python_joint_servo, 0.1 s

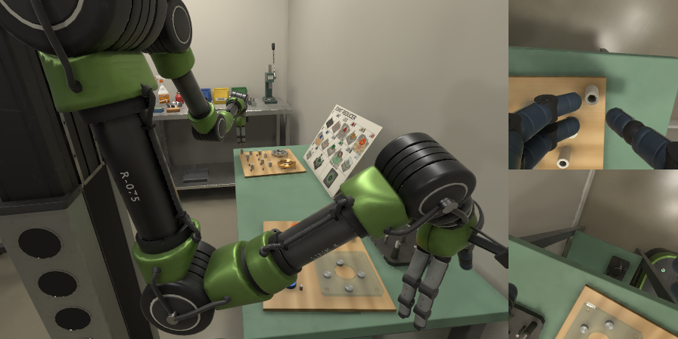R joints 14 2 127 23 -84 149, 515 -280 172, 17 -3 -98, -91 -38 -15, 126, tips 0 -75 146, 12 74 147, -12 74 147. L joints 66 29 74 -13 -65 -160, 320 801 79, 0 0 -100, 10 100 0, 20, tips 0 19 145, 12 -18 146, -12 -18 146. Torso joints 691. Base. Camera 191 -540 515, 13 90 -41, 99 -16 -3
right.servo_j([0.242, 0.027, 2.214, 0.402, -1.473, 2.605])
right.gripper.move(0.126)
right.move_thumb(0.000, -0.075, 0.146)
right.move_index(0.012, 0.074, 0.147)
right.move_middle(-0.012, 0.074, 0.147)
left.servo_j([1.143, 0.511, 1.286, -0.232, -1.132, -2.784])
left.gripper.move(0.020)
left.move_thumb(0.000, 0.019, 0.145)
left.move_index(0.012, -0.018, 0.146)
left.move_middle(-0.012, -0.018, 0.146)
torso.move(0.691)
base.move(0.000, 0.000, 0.000)

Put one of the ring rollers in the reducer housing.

right.servo_j([0.241, 0.026, 2.214, 0.401, -1.472, 2.606])
left.servo_j([1.144, 0.510, 1.279, -0.233, -1.125, -2.783])
left.move_index(0.012, -0.019, 0.146)
left.move_middle(-0.012, -0.019, 0.146)
